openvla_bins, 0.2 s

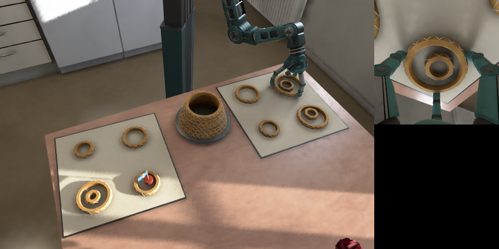R 463 -189 1343, 0 63 78, -42 -71 57, 130, tips 0 -77 153, 64 37 153, -60 35 153. Base. Camera 948, 0 -63 -78

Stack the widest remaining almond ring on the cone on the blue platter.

115 123 111 128 133 135 198 128 128 128 128 128 128 128 128 128 128 128 128
